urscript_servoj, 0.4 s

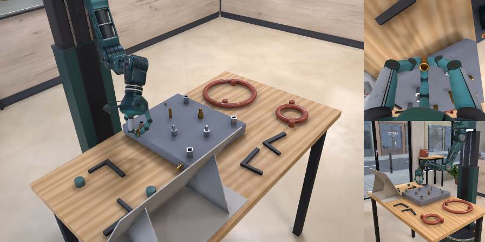R joints 17 20 91 -27 -80 -140, 504 -184 88, -1 -2 -100, -51 86 -1, 15, tips 0 -16 151, 13 8 151, -13 8 150. Torso joints 751. Base. Camera 1317 -761 809, -58 58 -57, 73 68 -5
servoj([0.2941, 0.3529, 1.5837, -0.4782, -1.4031, -2.4518])
rq_move(230)
set_thumb([0.000, -0.016, 0.151])
set_index([0.013, 0.008, 0.151])
set_middle([-0.013, 0.008, 0.150])
set_torso([0.751])
set_base([0.000, 0.000, 0.0000])

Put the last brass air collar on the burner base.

servoj([0.0470, 0.3286, 1.7720, -0.5349, -1.6069, -2.4304])
rq_move(255)
set_thumb([0.000, 0.006, 0.138])
set_index([-0.015, -0.009, 0.129])
set_middle([0.014, -0.008, 0.130])
set_base([0.000, 0.000, -0.0003])
